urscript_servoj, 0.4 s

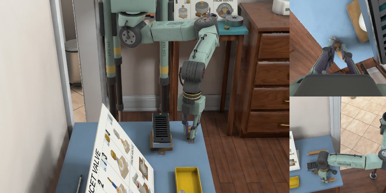R joints -69 103 94 87 -103 -87 10, 737 243 854, 0 0 -100, -46 -89 0, 19. Torso joints 618. Base. Camera 1890 156 1674, -86 -6 -51, -6 100 -1
servoj([-1.2104, 1.7902, 1.6404, 1.5247, -1.7943, -1.5136, 0.1793])
rq_move(216)
set_torso([0.618])
set_base([0.000, 0.000, 0.0000])

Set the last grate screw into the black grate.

servoj([-1.2106, 1.7884, 1.6413, 1.5253, -1.7921, -1.5118, 0.1788])
rq_move(255)
